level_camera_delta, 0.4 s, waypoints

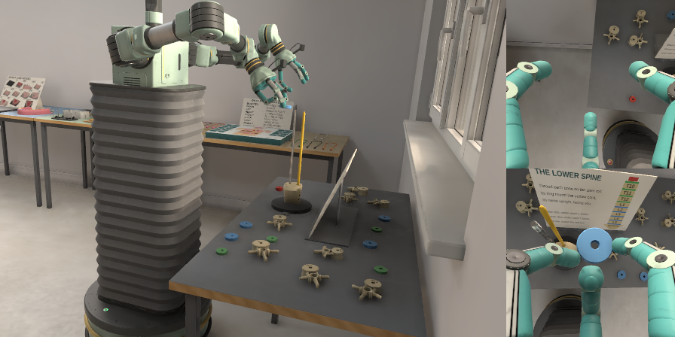R 99 152 1439, 57 77 -28, -64 20 -74, 36, tips 0 -21 133, 31 18 148, 18 -10 95. L 198 87 1820, 59 80 -4, 20 -20 -96, 89, tips 0 56 146, 49 -29 147, -39 -23 147. Base. Camera 523, 1 25 97, 100 -5 0

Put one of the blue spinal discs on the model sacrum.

R525483536500495499496t500501499i497497499m500500500 L500500500500500500499t500500500i500500500m499500500 B500500500
